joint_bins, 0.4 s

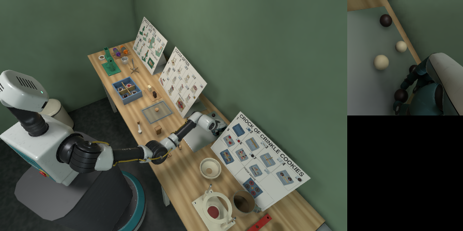R joints 47 30 52 11 -58 -8, 612 -570 24, -3 -26 -97, 97 -22 3, 11, tips 15 28 124, 15 65 126, 7 43 74, -9 40 66, -21 39 60. Torso joints 295. Base. Camera -97 -629 1072, 53 28 -80, 47 -88 0

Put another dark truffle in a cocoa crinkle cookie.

129 129 132 129 124 128 0 129 132 127 129 126 127 128 128 125 128 128 127 128 128 127 128 128 128 128
